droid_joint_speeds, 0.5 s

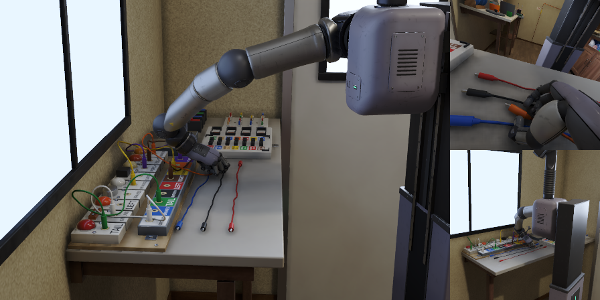R joints 78 1 -51 53 -141 85 5, 364 -392 -2, -29 -43 -86, -83 56 0, 10, tips 14 23 90, 15 56 92, 5 37 63, -8 34 56. Torso joints 829. Base. Camera 586 1248 543, -14 -95 -28, -99 15 0

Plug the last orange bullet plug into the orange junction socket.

[-0.03, 0.02, 0.00, -0.05, 0.00, 0.02, 0.02, 0.87, 0.000, 0.000, 0.000, 0.000, 0.000, 0.000, 0.000, 0.000, 0.000, 0.000, 0.000, 0.000, 0.000, 0.000, 0.000, 0.000]
